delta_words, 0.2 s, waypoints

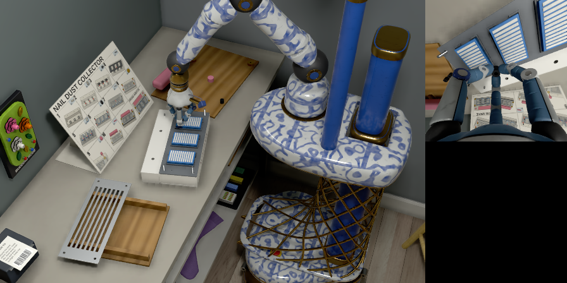R -125 1342 1448, -1 100 2, -89 0 -45, 11, tips 0 -14 145, 12 6 145, -11 6 145. Base. Camera 1462, -1 71 71, 100 1 0

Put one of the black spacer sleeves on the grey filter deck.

R left 18 up 2 near 59 tipnear 1 cw 1 close 11t500506497i493496496m507495496 B500500500
